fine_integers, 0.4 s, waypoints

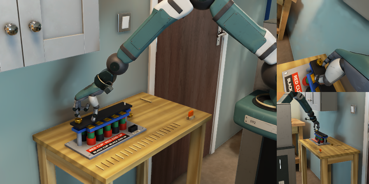R 383 -545 120, -1 -1 -100, 51 -86 0, 23, tips 15 22 124, 13 76 126, 6 44 74. Base. Camera 1068 295 628, -71 -61 -35, -66 75 2
38340,-54531,11952,30249,8253,-207,2252,1523,2237,12425,1350,7615,12567,647,4364,7387,0,0,0

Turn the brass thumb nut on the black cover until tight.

39321,-52133,11949,30091,8731,-215,1857,1530,2247,12426,1568,6790,12446,641,4351,7401,2,0,2
